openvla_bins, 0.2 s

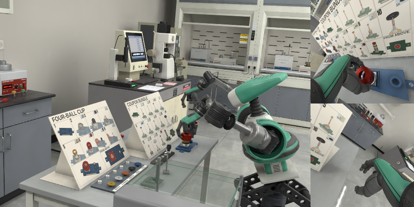R 212 18 2144, -8 98 20, -88 -16 45, 50, tips 15 14 125, 24 80 126, 6 80 126, -10 40 66, -21 39 60. L 164 173 1857, -7 98 20, 98 3 21, 50, tips 17 -10 125, 23 -75 125, 6 -74 126, -10 -43 56, -22 -42 50. Base. Camera 612, 7 -98 -20

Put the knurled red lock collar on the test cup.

128 128 128 128 128 128 134 128 128 128 128 128 128 128 128 128 128 128 128 128 128 128 127 131 129 128 128 128 94 127 128 128 128 128 128 128 128 128 128 128 128 128 128 128 128 128 128
